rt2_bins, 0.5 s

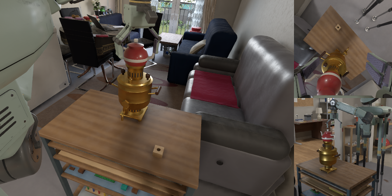R 582 -216 397, 0 0 -100, -54 84 0, 120. Base. Camera 54 -277 583, 83 3 -56, 8 -99 6

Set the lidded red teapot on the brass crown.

1 128 128 128 128 128 128 0 128 128 128
